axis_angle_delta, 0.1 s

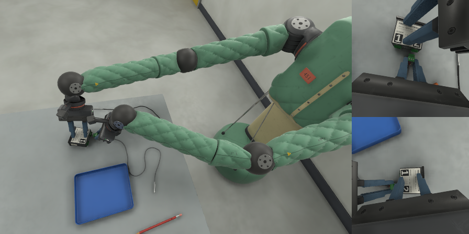R 1115 -287 45, 21 43 -88, 93 -37 5, 34. L 1049 -267 18, 47 -30 -83, -53 -85 0, 15. Camera 1047 147 748, -39 -41 -82, -86 48 17

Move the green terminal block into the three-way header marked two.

right position: 0.0 0.1 -2.1; rotation: -0.93 0.37 -0.01 0.8; gripper: 3.4
left position: 0.1 -0.6 -0.1; rotation: 0.40 -0.92 -0.01 0.4; gripper: 0.0
